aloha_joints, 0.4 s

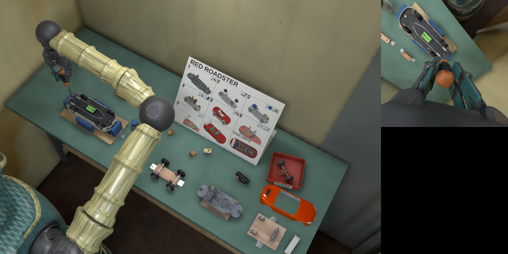R joints 110 9 93 92 111 94 -119, 633 208 1012, -2 2 -100, -40 91 3, 28. Torso joints 459. Camera -39 -687 2355, 45 22 -87, 47 -88 1
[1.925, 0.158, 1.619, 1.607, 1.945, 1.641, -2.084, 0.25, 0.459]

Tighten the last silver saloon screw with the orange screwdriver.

[1.925, 0.160, 1.598, 1.620, 1.942, 1.618, -1.980, 0.17, 0.459]
